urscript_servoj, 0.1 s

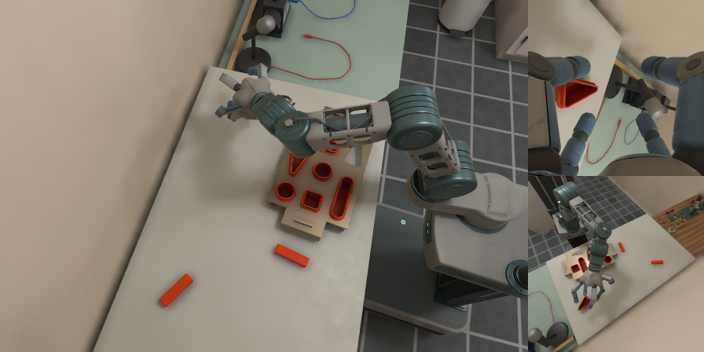R joints -8 -9 30 87 52 21 76, 777 -63 144, 56 -59 -58, -30 -80 53, 82, tips 0 -50 158, 50 0 157, 0 50 158, -51 0 158. Torso joints 543. Base. Camera 522 534 961, 13 -41 -91, -95 -32 1
servoj([-0.1429, -0.1651, 0.5244, 1.5257, 0.9026, 0.3593, 1.3254])
rq_move(125)
set_thumb([0.000, -0.050, 0.158])
set_index([0.050, 0.000, 0.157])
set_middle([0.000, 0.050, 0.158])
set_ring([-0.051, 0.000, 0.158])
set_torso([0.543])
set_base([0.000, 0.000, 0.0000])

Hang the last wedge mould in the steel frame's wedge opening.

servoj([-0.1672, -0.1437, 0.6385, 1.4097, 0.9864, 0.3944, 1.2845])
rq_move(124)
set_index([0.050, 0.000, 0.158])
set_middle([0.000, 0.051, 0.158])
set_base([0.000, 0.000, -0.0002])
